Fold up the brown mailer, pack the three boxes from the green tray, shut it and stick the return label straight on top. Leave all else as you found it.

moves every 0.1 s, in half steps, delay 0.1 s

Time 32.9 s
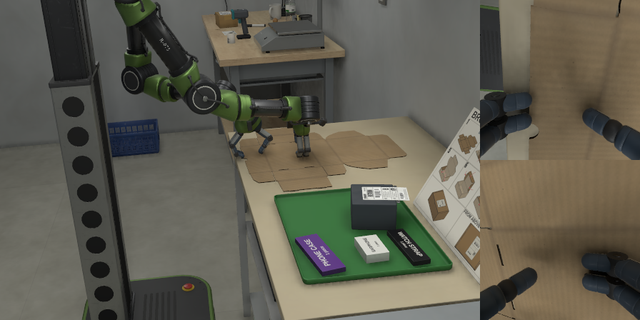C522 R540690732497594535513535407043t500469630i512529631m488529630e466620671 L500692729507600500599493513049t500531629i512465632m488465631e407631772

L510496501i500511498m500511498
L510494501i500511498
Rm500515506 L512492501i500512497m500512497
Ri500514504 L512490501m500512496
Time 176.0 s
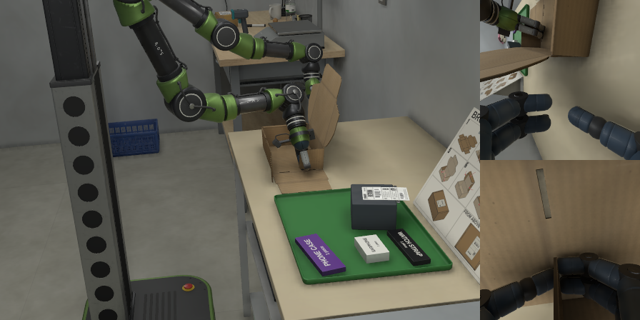C522 R543693692519598504495497600000t500491625i512505626m488505628e454625672 L562670768506550413494587549015t500517630i512484631m488484630e480600787

L470488475
L465486490
L466488495
L468490499
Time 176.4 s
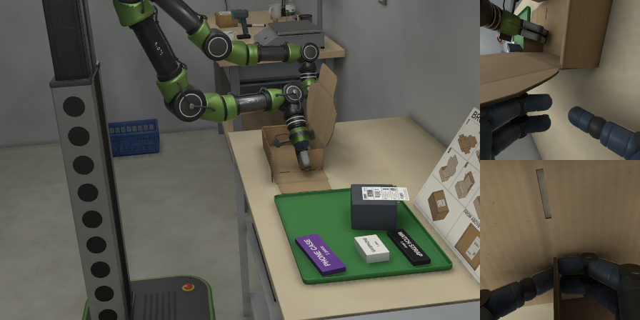C522 R543693692519598504495497600000t500491625i512504626m488505628e454625672 L557668764507551414494586550015t500517630i512484631m488484630e473607783

L466494501
L464496500
L460500498
L460502494
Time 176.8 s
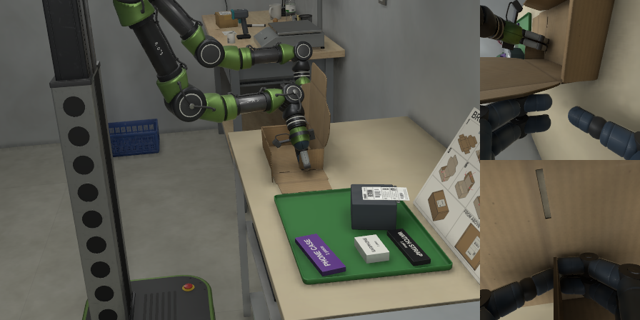C522 R543693692519598504495497600000t500491625i512504626m488505628e454625672 L551667764507551414494586550015t500517630i512484631m488484630e466613782

L461502490i500500499
L463502484
L464502478
L461502472i500499501
